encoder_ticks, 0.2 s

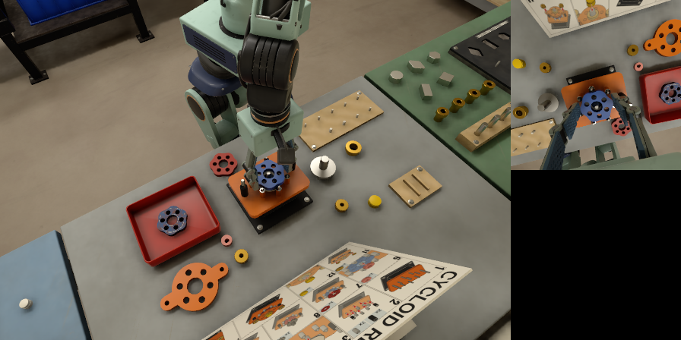R joints 8 27 -37 124 28 36 -50, 330 -253 112, 1 0 -100, -27 -96 0, 69. Torso joints 422. Base. Camera 566 -515 682, -39 36 -85, 73 69 -4
2138,2358,1622,3461,2368,2463,1482,69,422,0,0,2048

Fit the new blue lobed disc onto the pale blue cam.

2132,2379,1619,3442,2358,2485,1499,59,422,0,0,2048
